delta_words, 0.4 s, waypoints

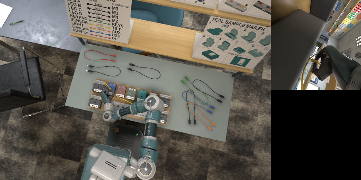R -187 1213 220, 43 28 86, -90 2 44, 0, tips 19 36 105, 19 56 107, 7 46 62, -10 43 56, -22 42 50. Base. Camera 2155, -1 99 16, 100 1 0

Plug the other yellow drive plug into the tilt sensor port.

R right 1 down 4 near 2 tipaway 2 tipright 1t503522486i506479484m500500500r500500500l500500500 B500500500
